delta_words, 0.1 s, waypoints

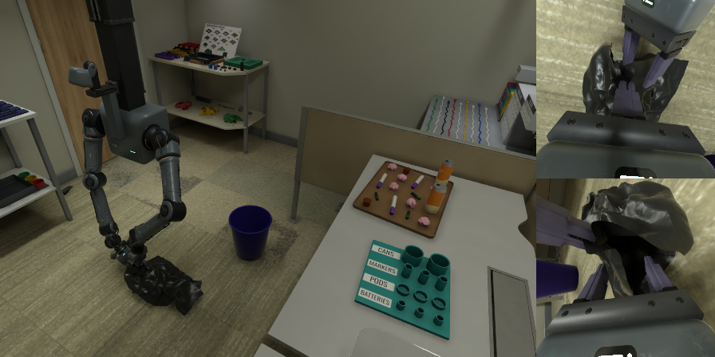R -682 1478 1252, 74 57 -36, -67 63 -38, 65. L -664 1415 1215, -18 98 9, 45 0 89, 2. Base. Camera 1581, 2 56 83, 100 -4 0

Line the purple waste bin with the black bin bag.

R left 2 away 1 tipaway 0 close 40 L left 2 down 1 away 1 close 2 B500500499
